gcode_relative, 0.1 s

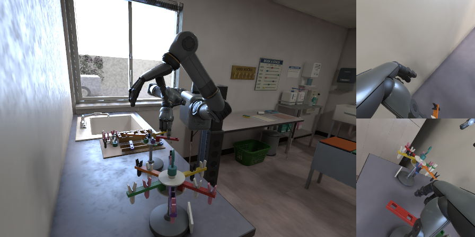R 326 380 203, 1 7 -100, 32 94 7, 69, tips 17 -12 122, 29 106 124, 6 40 73, -13 38 62. L 440 606 415, 0 0 -100, -100 0 0, 96, tips 17 13 122, 29 -106 123, 6 -107 125, -18 -107 121. Base. Camera 503 1210 535, -25 -93 -28, -97 25 6

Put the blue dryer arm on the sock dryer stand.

T1 G91 G1 X0.0 Y0.0 Z0.0 A0.0 B0.0 C0.0 S71.0
T1 M100 (index) 0.2 2.2 -0.8
T1 M100 (middle) 0.0 -1.6 -1.2
